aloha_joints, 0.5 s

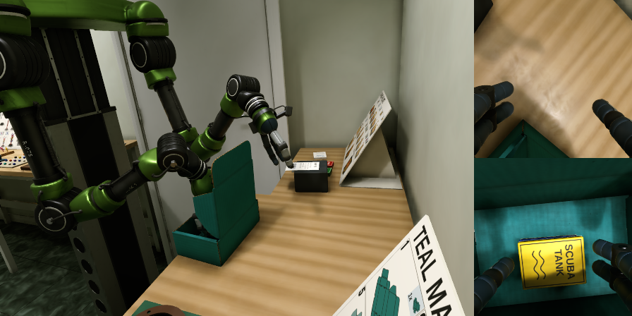R joints -28 -5 123 27 -87 118, 425 -5 847, 25 -4 -97, 0 -100 4, 80, tips 0 -49 146, 12 48 147, -12 48 146. L joints -7 11 126 21 -86 140, 572 133 985, 35 5 -94, 62 -76 19, 81, tips 0 50 146, 12 -48 147, -12 -48 147. Torso joints 577. Base. Camera 857 -548 1247, -51 80 -31, 86 50 -13
[-0.123, 0.189, 2.196, 0.374, -1.507, 2.448, 0.64, 0.000, 0.050, 0.146, 0.012, -0.048, 0.147, -0.012, -0.048, 0.147, -0.493, -0.089, 2.139, 0.465, -1.518, 2.068, 0.64, 0.000, -0.049, 0.146, 0.012, 0.048, 0.147, -0.012, 0.048, 0.146, 0.577, 0.000, 0.000, 0.000]

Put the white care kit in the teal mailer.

[0.050, 0.153, 2.198, 0.387, -1.739, 1.597, 0.66, 0.000, 0.050, 0.146, 0.012, -0.049, 0.147, -0.012, -0.049, 0.147, -0.618, -0.216, 2.354, 0.251, -1.310, 2.004, 0.64, 0.000, -0.049, 0.146, 0.012, 0.049, 0.147, -0.012, 0.048, 0.146, 0.577, 0.000, 0.000, 0.000]
